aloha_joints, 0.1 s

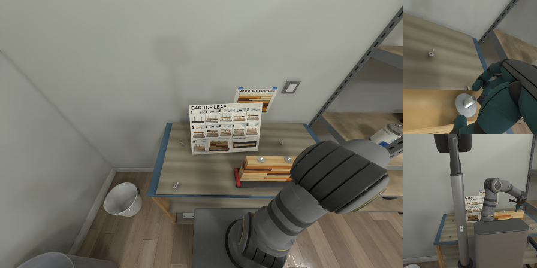R joints 20 10 -44 114 52 36 -54, 340 -342 204, 13 13 -98, 76 -65 1, 26, tips 13 13 90, 13 66 91, 5 37 62. Torso joints 591. Base. Head 0 47. Camera 19 158 713, 68 0 -73, 0 -100 0
[0.355, 0.174, -0.764, 1.984, 0.901, 0.634, -0.950, 0.32, 0.013, 0.013, 0.090, 0.013, 0.066, 0.091, 0.005, 0.037, 0.062, 0.591, 0.000, 0.000, 0.000, 0.000, 0.819]

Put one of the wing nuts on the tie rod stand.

[0.282, 0.095, -0.783, 1.964, 0.733, 0.641, -0.770, 0.32, 0.013, 0.013, 0.090, 0.013, 0.066, 0.091, 0.005, 0.037, 0.062, 0.591, 0.000, 0.000, 0.000, 0.000, 0.819]
